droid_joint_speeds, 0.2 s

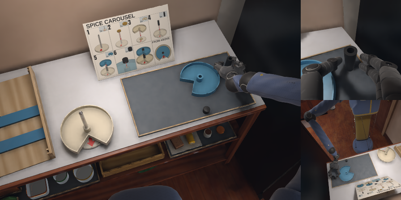R joints 86 54 -126 89 -9 -43 -144, 966 -540 65, 78 -26 -57, -32 -95 -1, 49, tips 0 -37 177, 15 35 178, -15 36 178. Torso joints 842. Base. Camera 74 -7 1339, 50 -7 -86, -15 -99 0

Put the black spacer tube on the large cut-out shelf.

[0.00, 0.00, 0.00, 0.00, 0.00, 0.00, 0.00, 0.69, 0.000, 0.014, -0.004, 0.000, -0.015, 0.000, 0.000, -0.015, 0.000, 0.000, 0.000, 0.000, 0.00]
